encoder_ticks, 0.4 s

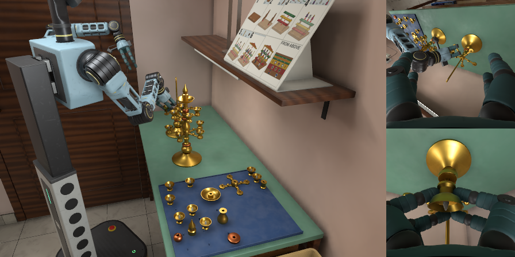R joints 29 -2 -40 83 2 -86 -54, 549 -5 176, 43 3 -90, -7 100 0, 16, tips 19 -21 109, 19 11 109, -19 8 107, -19 -7 107. L joints 116 67 -111 103 132 -72 -95, 460 201 420, -2 -59 -81, 56 66 -50, 112, tips 19 66 131, 19 -66 131, -19 -66 131, -19 66 131. Torso joints 850. Base. Camera -369 -1130 782, 63 63 -45, 71 -71 -1
2382,2021,1595,2997,2067,1065,1434,16,19,-21,109,19,11,109,-19,8,107,-19,-7,107,3370,2808,788,3217,3549,1225,970,112,19,66,131,19,-66,131,-19,-66,131,-19,66,131,850,0,0,2048

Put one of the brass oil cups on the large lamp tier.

2368,2030,1583,2992,2051,1102,1443,0,19,-19,108,19,7,106,-19,8,107,-19,-7,107,3370,2808,788,3217,3549,1225,970,112,19,66,131,19,-66,131,-19,-66,131,-19,66,131,850,0,0,2048
